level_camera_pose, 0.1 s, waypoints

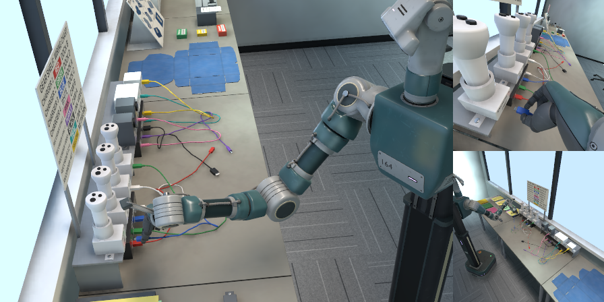R -277 1027 1093, -40 92 -1, -2 0 100, 3, tips 15 33 124, 16 58 125, 6 45 63, -10 43 56, -22 42 51. Base. Camera 1168, -3 57 82, 100 5 0
R431757523460592499498500600003t500500500i500500500m500500500r500500500l500500500 B500500500

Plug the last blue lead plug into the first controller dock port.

R430757523460592499497500600000t501507498i501492498r499500500l501500500
